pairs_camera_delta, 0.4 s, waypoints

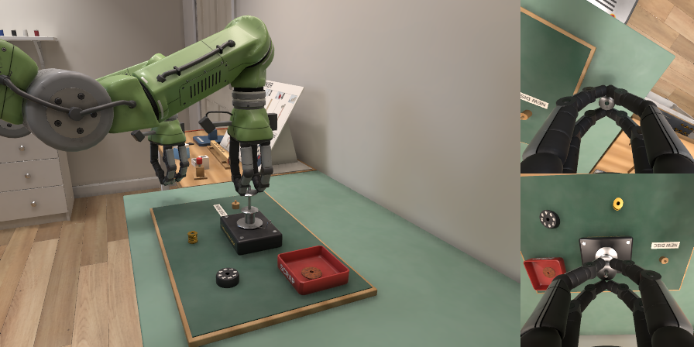R -19 22 703, 0 95 32, -37 -29 88, 5, tips 20 -10 146, 18 11 147, -18 5 145, -18 -7 146. L -227 11 930, 0 95 32, -74 -21 64, 0, tips 19 4 146, 18 -7 146, -18 -7 146, -18 4 146. Base. Camera 369, 0 -95 -32

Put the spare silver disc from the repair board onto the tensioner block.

R: position x=+0 y=+29 z=+10 rotation rx=-0.1 ry=+0.2 rz=+0.4 grip=-5 thumb thumb_x=-1 thumb_y=+4 thumb_z=-2 index index_x=+0 index_y=-10 index_z=-5 middle middle_x=+0 middle_y=-4 middle_z=-2 ring ring_x=+0 ring_y=+6 ring_z=-3 | L: position x=+0 y=+0 z=+0 rotation rx=+0.0 ry=-0.6 rz=+0.2 thumb thumb_x=+0 thumb_y=-9 thumb_z=-5 index index_x=+0 index_y=+14 index_z=-7 middle middle_x=+0 middle_y=+13 middle_z=-6 ring ring_x=+0 ring_y=-14 ring_z=-7 | base forward=+0 left=+0 turn_left=+0.0
